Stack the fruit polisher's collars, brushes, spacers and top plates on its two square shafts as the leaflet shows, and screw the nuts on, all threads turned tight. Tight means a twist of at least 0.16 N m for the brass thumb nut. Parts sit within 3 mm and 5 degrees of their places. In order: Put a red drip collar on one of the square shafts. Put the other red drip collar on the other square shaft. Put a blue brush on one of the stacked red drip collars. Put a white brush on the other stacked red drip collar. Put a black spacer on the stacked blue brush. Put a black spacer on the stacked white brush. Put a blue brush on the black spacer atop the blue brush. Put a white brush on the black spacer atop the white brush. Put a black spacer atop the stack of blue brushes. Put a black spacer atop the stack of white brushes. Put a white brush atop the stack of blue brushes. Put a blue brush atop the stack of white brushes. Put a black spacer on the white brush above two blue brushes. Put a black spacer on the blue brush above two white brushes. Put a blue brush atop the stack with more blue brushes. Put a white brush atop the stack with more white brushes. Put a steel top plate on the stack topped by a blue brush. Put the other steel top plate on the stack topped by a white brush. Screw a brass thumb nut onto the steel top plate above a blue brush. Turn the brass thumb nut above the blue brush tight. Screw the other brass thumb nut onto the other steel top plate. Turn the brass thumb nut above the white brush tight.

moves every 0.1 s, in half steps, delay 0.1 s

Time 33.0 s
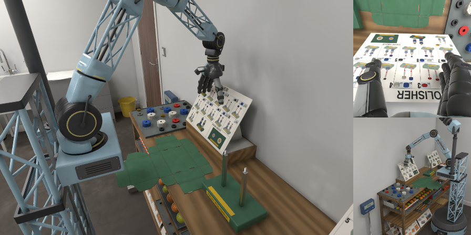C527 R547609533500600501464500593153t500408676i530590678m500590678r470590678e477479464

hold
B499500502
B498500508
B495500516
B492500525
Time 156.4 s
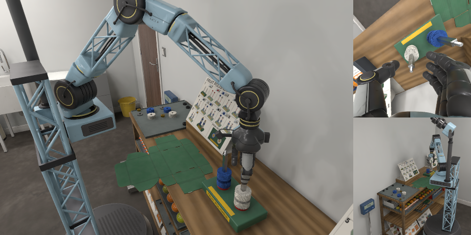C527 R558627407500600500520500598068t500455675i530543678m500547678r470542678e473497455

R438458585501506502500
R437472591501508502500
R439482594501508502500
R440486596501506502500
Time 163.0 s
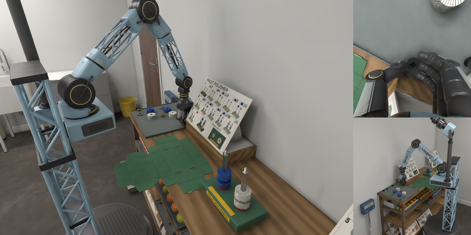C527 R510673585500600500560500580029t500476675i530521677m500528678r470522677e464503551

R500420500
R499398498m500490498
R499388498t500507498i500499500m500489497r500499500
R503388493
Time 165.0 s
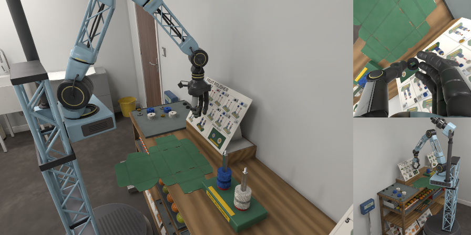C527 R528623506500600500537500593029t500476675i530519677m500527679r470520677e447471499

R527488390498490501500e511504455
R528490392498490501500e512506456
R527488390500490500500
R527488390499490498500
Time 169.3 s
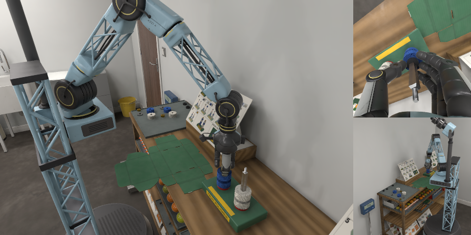C527 R548646431500600503515497599032t500474676i530518677m500528679r470519677e472495458

R498438501t500495500i500506500m500505500r500506500
R498414501t500492500i500511501m500507500r500511501
R497398507500498500500t500492500i500512501m500506499r500511501
R493402519500496500500m500502499r500508501e456454531
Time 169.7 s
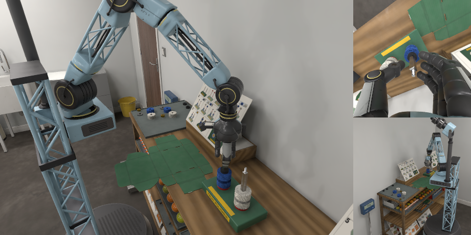C527 R548632431501600503515497599042t500468676i530526677m500534679r470526677e466489460

R484428553501494502500
R476458585499490503500m500498500
R472480604498488501500
R471492607500488500500r500501500
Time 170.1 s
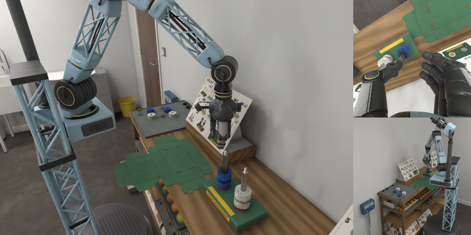C527 R544618444501600502509498600046t500464676i530532678m500534678r470532678e457479468

R472498608500488500500i500501500
R474502607501486502500
R473504610501488502500
R474506607500488500500
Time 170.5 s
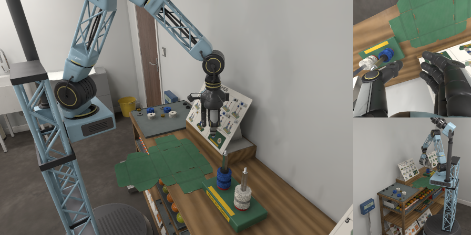C527 R537618470500600502499498600045t500464676i530533678m500533678r470533678e450473479

R475508609500488500500
R477508608500488500500
R478510607500488500500
R478512607501488502500
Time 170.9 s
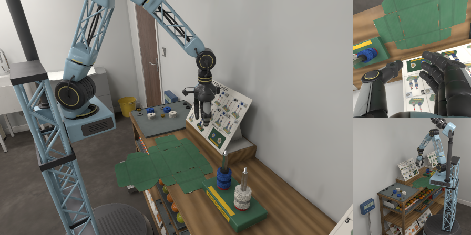C527 R532620493501600501490499600045t500464676i530533678m500533678r470533678e448471488

R478512610501488502500
R479512608500488500500
R481512607500486500500
R482514609500486500500
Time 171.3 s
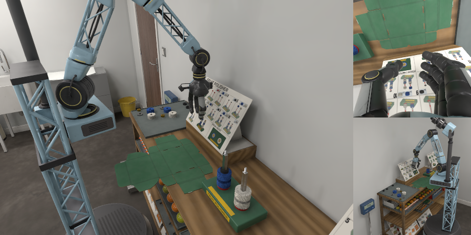C527 R527623516500600501481499598045t500464676i530533678m500533678r470533678e448472496

R482516609502488499500
R482516609502488499500
R481516607500488500500
R484516608500488500500
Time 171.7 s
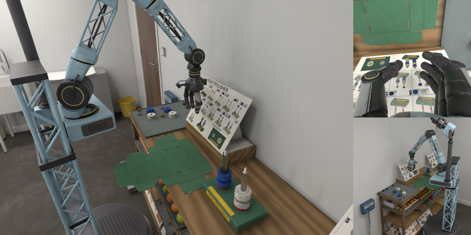C527 R524626536500600501473499596045t500464676i530533678m500533678r470533678e450473503

R485518610500488500500
R486518607500488500500
R487520609502488499500
R487520609502488499500
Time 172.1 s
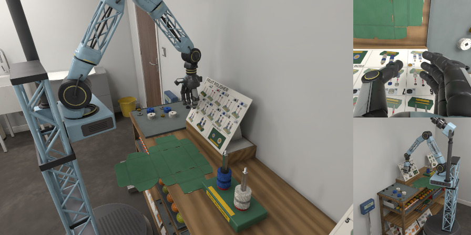C527 R520630562500600501464499593045t500464676i530533678m500533678r470533678e454478517

R487520609500486500500
R487520606500486500500e511528562
R487522606502488499500
R488522607502488499500
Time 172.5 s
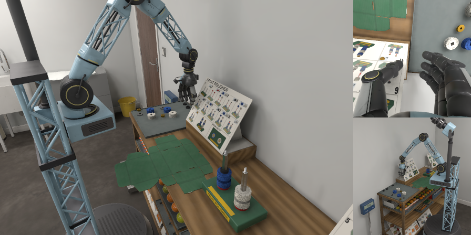C527 R518634582500600500456500590045t500464676i530533678m500533678r470533678e456483526

R489522609500488500500
R491524608500488500500
R491526608502488499500
R491526608502488499500
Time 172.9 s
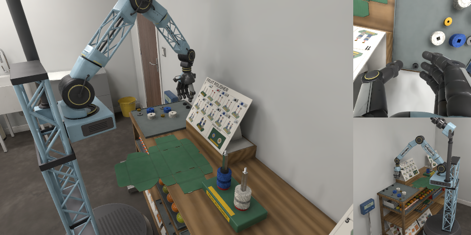C527 R515639606499600500448500586045t500464676i530533678m500533678r470533678e459491539

R493526607502488499500
R493528607502488499500
R492530605502488499500
R494532606501486497500
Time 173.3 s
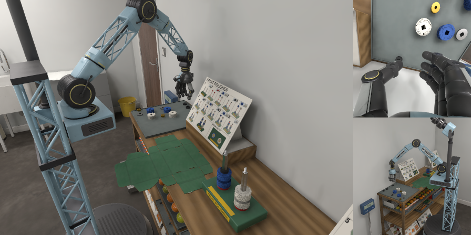C527 R513646631499600500440499580045t500464676i530533678m500533678r470533678e463505556

R496534605499486498500
R496536605502488499500
R498540604502488499500
R499542598502488499500
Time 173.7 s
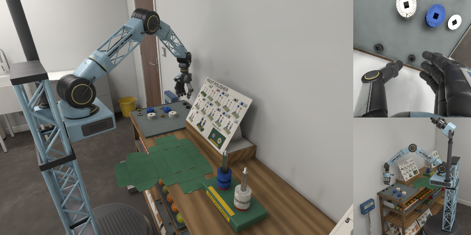C527 R513652651499600500434500575045t500464676i530533678m500533678r470533678e464517567

R499548587502490499500
R499548569502492499500
R499540543502494499500
R500530522
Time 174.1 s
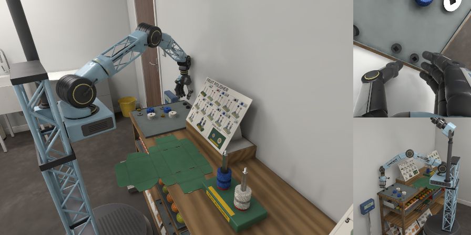C527 R512663669499600499428500570045t500464676i530533678m500533678r470533678e464538580

R502516506
hold
hold
hold
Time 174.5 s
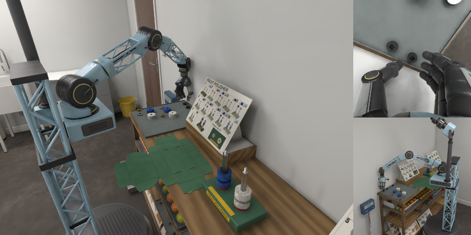C527 R512665670500600500428500569045t500464676i530533678m500533678r470533678e464540581

hold
R500512500500498500500
R500528500
R498542501500498500500
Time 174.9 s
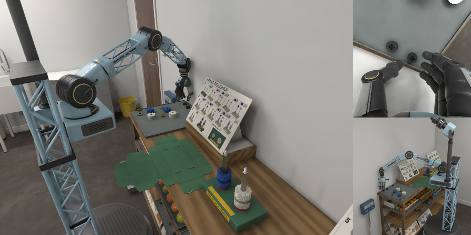C527 R512667670500600500427500569045t500464676i530533678m500533678r470533678e465540581

R500546500
R499536498
R500522500
R500508500
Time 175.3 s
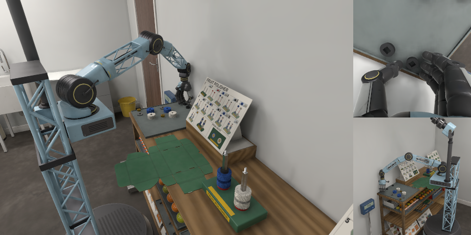C527 R512675670500600500427500568045t500464676i530533678m500533678r470533678e465546582

hold
Rt500501499
hold
Rt500503499i500499500m500499500r500499500
Rt500505500i500495500m500495500r500496500
Rt500508500i500492500m500492500r500492500
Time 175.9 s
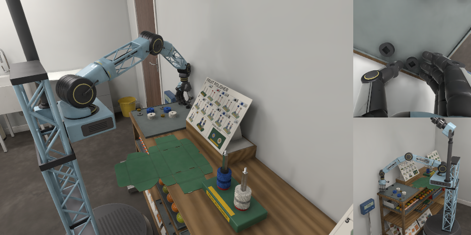C527 R512675670500600500427500568042t500467675i530532678m500532678r470532678e466546582

Rt500510500i500490500m500489500r500489500
Rt500502500i500499500m500499500r500499500
Rt500505499i500498500m500498500r500499500
R499504498t500508497i500498499m500496499r500499499
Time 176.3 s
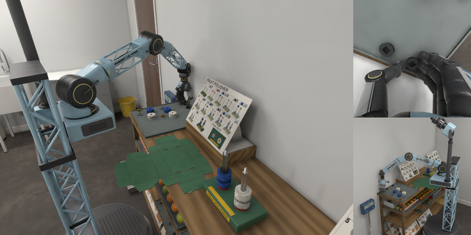C527 R512675670500600500427500568031t500472676i530525678m500527678r470525678e466546582

Rm500495499r500497499
Rt500508498i500496499m500494499r500496499
R499500498
R499494498m500493499
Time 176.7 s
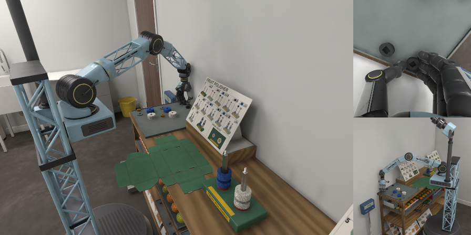C527 R512675670500600500427500568029t500475675i530522677m500527678r470523677e466546582

R500480496t500507498m500491498
R500464488500502500500i500498500r500498500
R496448460500506500500
R494444428500510500500
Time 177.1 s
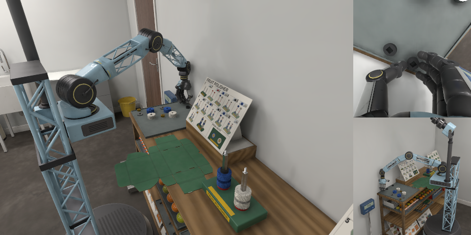C527 R512669666500600500428500570029t500476675i530520677m500528679r470521677e465538579

R494444406500512500500
R495452396498512501500
R494458392498512501500
R496462391498514501500
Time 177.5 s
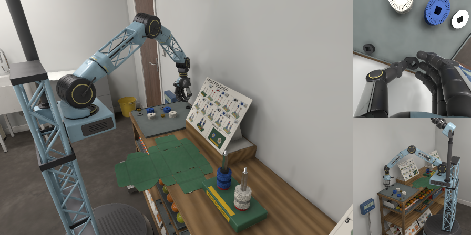C527 R511660648501600500434500575029t500476675i530519677m500528679r470520677e465522570

R499464388498514501500
R499468388499512503500
R499470388499512503500e490438440
R501470387498512501500t500506499m500489497r500499500
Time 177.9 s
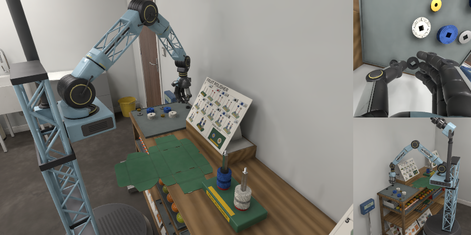C527 R510653625500600501441499581029t500476675i530519677m500528679r470520677e463506556

R502470389498512501500
R505472390498512501500
R508474388498514501500
R508474388498514501500
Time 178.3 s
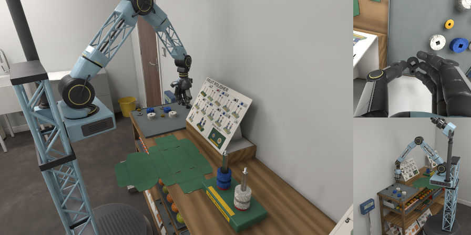C527 R511646598501600501450500587029t500476675i530519677m500528679r470519677e460491539

R507474389498512501500
R508474388498512501500
R511474388498512501500
R512476390498512501500
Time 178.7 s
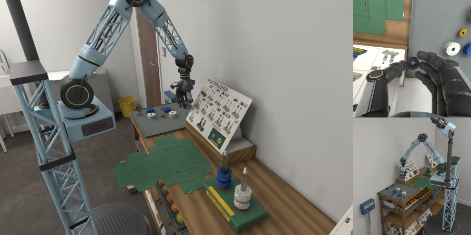C527 R513641577501600500457500590029t500476675i530519677m500528679r470519677e457484529

R512476390498512501500
R512476390498514501500
R514478389499514503500
R517478389498512501500
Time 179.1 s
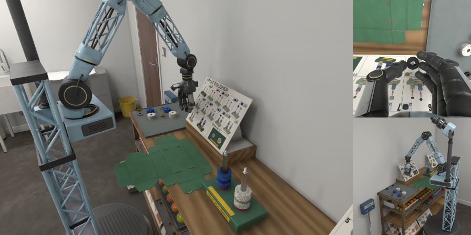C527 R516635551500600500467500594029t500476675i530519677m500528679r470519677e453477513

R518478388498512501500
R517478389500512500500
R518478388500514500500
R521478389498512501500
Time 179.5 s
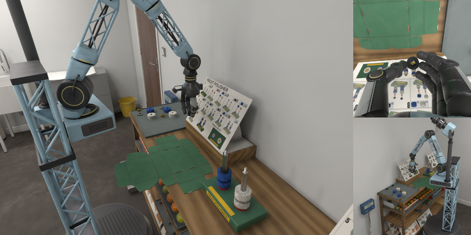C527 R520631530500600501474499597029t500476675i530519677m500528679r470519677e451474504

R522480390498512501500
R523480392500512500500
R524480389500514500500
R526480388498514501500t500507498i500499500m500488497r500499500
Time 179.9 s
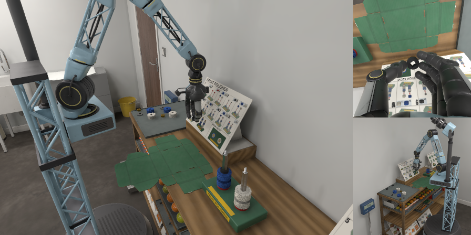C527 R525626503500600501485499599029t500476675i530519677m500528679r470519677e448472491

R527482390498512501500
R528482392499512498500
R528482392499512498500
R530482392498512501500e509508470
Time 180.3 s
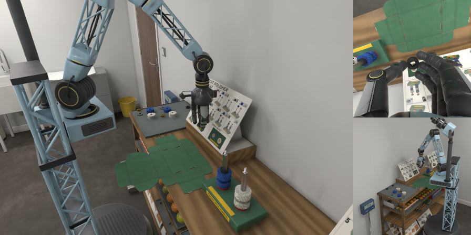C527 R530623483500600500493500600028t500476675i530519677m500527679r470518677e448472485

R533482393498512501500e515512471
R533482393500514500500
R533482393499514498500
R535484392499512498500
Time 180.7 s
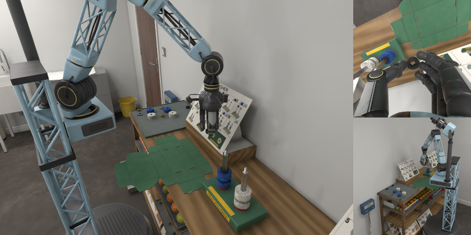C527 R538618457500600501504499600028t500476676i530518677m500527679r470518677e452475475

R539486394498512501500
R540488393500512500500
R542488395499512498500
R542490395499514498500
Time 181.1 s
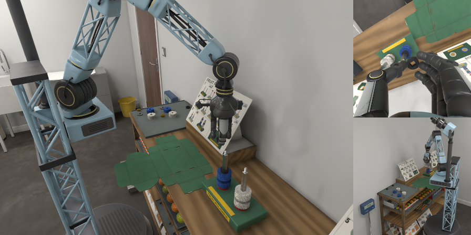C527 R546616437499600501511499599028t500476676i530518677m500527679r470518677e456479468

R543492396497514499500
R545496397497512499500
R545502407499510498500
R539508420499510498500
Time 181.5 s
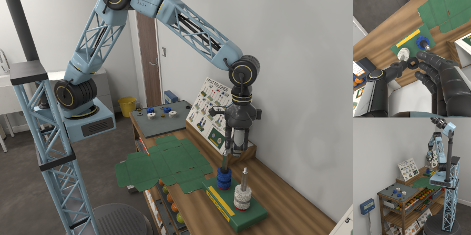C527 R556615413499600500521500598028t500476676i530518677m500527679r470518677e465490456

R527514447
R515516471
R505510490
hold
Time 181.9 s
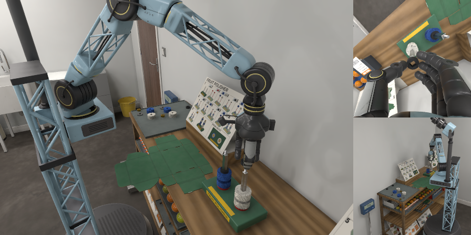C527 R561617405500600500524500597028t500476676i530518677m500527679r470518677e469495452

hold
hold
hold
R500510500503500501500
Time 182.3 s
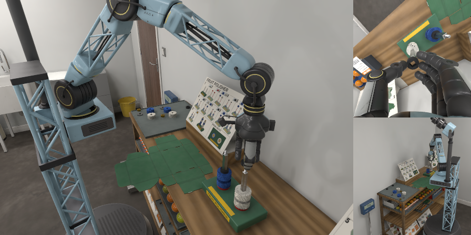C527 R560617405500600500524500597028t500476676i530518677m500527679r470518677e469495452

R500522500504498500500
R502532499
R500532500503500501500
R500528500
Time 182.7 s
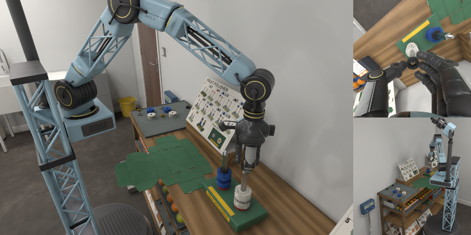C527 R561622405500600502523498597028t500476676i530518677m500527679r470518677e470497450

R500522500
R498522501
R498530501
R500552500
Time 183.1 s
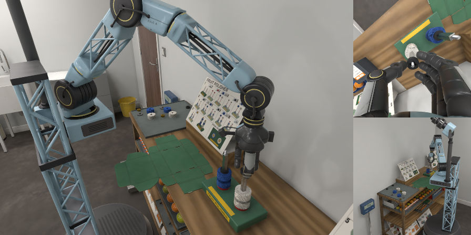C527 R561628405500600502523498597028t500476676i530518677m500527679r470518677e472499449

R500570500
R500574500
R500566500
R498546501
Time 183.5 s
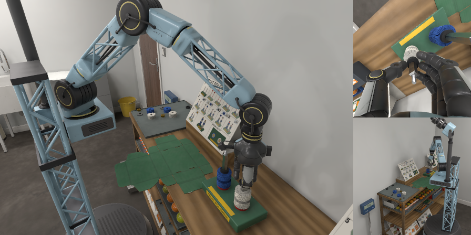C527 R561642405499600503523498597028t500476676i530518677m500527679r470518677e476505446

R498526501
R498510501
hold
hold
